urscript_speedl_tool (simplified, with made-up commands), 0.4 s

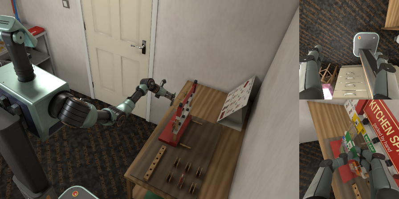R 192 1018 1178, 69 67 26, 62 -37 -69, 0, tips 0 2 140, 12 17 147, -12 15 147. L -584 1144 1068, -4 100 2, 81 4 -59, 126, tips 0 75 145, 12 -74 147, -12 -74 147. Base. Camera 1329, 3 66 75, 100 -5 0

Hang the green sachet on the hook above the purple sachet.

right: speedl(in_tool([0.000, 0.016, 0.010, -0.01, 0.00, 0.00]), a=5)
right: rq_move(254)
right: set_thumb([0.000, 0.000, 0.000])
right: set_index([0.000, 0.000, 0.000])
right: set_middle([0.000, 0.000, 0.000])
left: speedl(in_tool([-0.001, 0.001, 0.000, 0.00, 0.00, 0.00]), a=5)
left: rq_move(0)
left: set_thumb([0.000, 0.000, 0.000])
left: set_index([0.000, 0.000, 0.000])
left: set_middle([0.000, 0.000, 0.000])
set_base([0.000, 0.000, 0.000])
